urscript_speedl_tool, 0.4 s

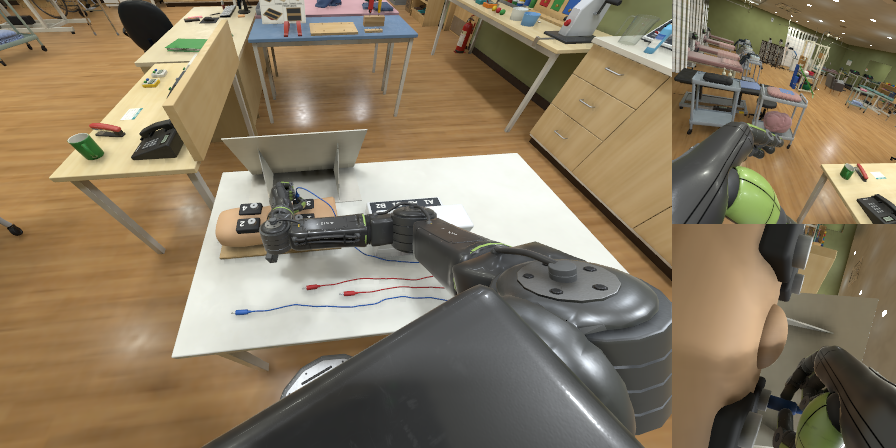R -110 515 492, 54 42 73, -78 -8 63, 1, tips 14 35 106, 18 57 109, 6 45 63, -10 43 56, -22 42 51. L -545 62 97, -22 54 81, 98 16 15, 96, tips 15 12 123, 21 -106 124, 4 -106 125, -13 -107 122, -28 -104 102. Base. Head -27 53. Camera 649, 0 80 60, 100 0 0

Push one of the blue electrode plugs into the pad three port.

speedl(in_tool([-0.012, 0.001, -0.017, 0.00, 0.00, 0.00]), a=5) # right
rq_move(198) # right
set_thumb([0.002, -0.036, 0.000]) # right
set_index([-0.006, 0.048, -0.005]) # right
set_middle([0.000, 0.000, 0.015]) # right
set_ring([0.000, -0.011, 0.010]) # right
set_little([0.002, -0.008, 0.008]) # right
speedl(in_tool([0.001, 0.001, 0.001, 0.00, 0.00, 0.00]), a=5) # left
rq_move(0) # left
set_thumb([0.000, 0.000, 0.000]) # left
set_index([0.000, 0.000, 0.000]) # left
set_middle([0.000, 0.000, 0.000]) # left
set_ring([0.000, 0.000, 0.000]) # left
set_little([0.000, 0.000, 0.000]) # left
set_base([0.000, 0.000, 0.000])
set_head([0.00, 0.00])
